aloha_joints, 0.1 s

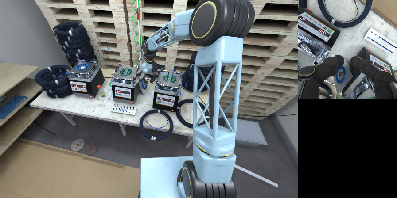R joints 2 33 22 95 -13 54 -81, 732 173 366, 0 3 -100, -25 97 3, 12, tips 0 -19 176, 30 122 159, 0 17 178, -30 125 157. Torso joints 586. Base. Head -2 50. Camera 17 200 989, 65 -2 -76, -4 -100 0
[0.041, 0.581, 0.388, 1.663, -0.221, 0.940, -1.408, 0.08, 0.000, -0.019, 0.176, 0.030, 0.122, 0.159, 0.000, 0.017, 0.178, -0.030, 0.125, 0.157, 0.586, 0.000, 0.000, 0.000, -0.036, 0.865]

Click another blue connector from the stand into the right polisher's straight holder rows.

[-0.032, 0.593, 0.385, 1.709, -0.238, 0.893, -1.327, 0.08, 0.000, -0.019, 0.176, 0.030, 0.125, 0.157, 0.000, 0.016, 0.178, -0.030, 0.124, 0.157, 0.586, 0.000, 0.000, 0.000, -0.036, 0.865]
